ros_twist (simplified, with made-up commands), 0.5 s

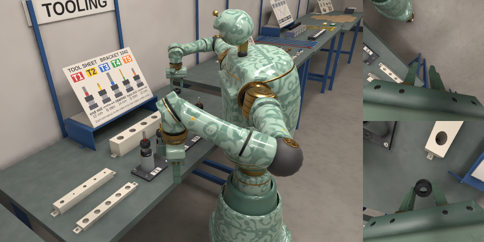R 342 -400 972, 1 0 -100, 100 -1 1, 41. L 368 456 1064, 0 0 -100, 0 100 0, 30. Base. Camera 367 1116 1602, -2 -88 -48, -100 5 -4

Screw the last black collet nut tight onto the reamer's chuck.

right_twist: {linear: {x: 0.012, y: 0.225, z: 0.081}, angular: {x: -0.01, y: -0.02, z: 1.35}}
right_gripper: {position: 0.031}
left_twist: {linear: {x: 0.000, y: 0.000, z: 0.000}, angular: {x: 0.00, y: 0.00, z: 0.00}}
left_gripper: {position: 0.030}
cmd_vel: {linear: {x: 0.000, y: 0.000}, angular: {z: 0.000}}
